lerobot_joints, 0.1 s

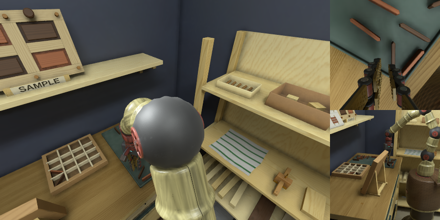R joints 34 -12 33 112 1 47 42, 366 -225 77, 0 1 -100, -97 -23 -1, 13. Torso joints 123. Base. Camera 15 112 771, 39 -71 -59, -88 -48 0
{"j1.pos": 34.4, "j2.pos": -12.1, "j3.pos": 33.2, "j4.pos": 111.8, "j5.pos": 1.0, "j6.pos": 47.3, "j7.pos": 41.9, "grip.pos": 10, "t1.pos": 123.2, "forward.pos": 0.0, "left.pos": 0.0, "turn_left.pos": 0.0}

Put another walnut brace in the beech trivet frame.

{"j1.pos": 37.0, "j2.pos": -12.4, "j3.pos": 34.1, "j4.pos": 113.0, "j5.pos": 0.1, "j6.pos": 45.4, "j7.pos": 40.4, "grip.pos": 10, "t1.pos": 123.2, "forward.pos": 0.1, "left.pos": -0.1, "turn_left.pos": 0.0}
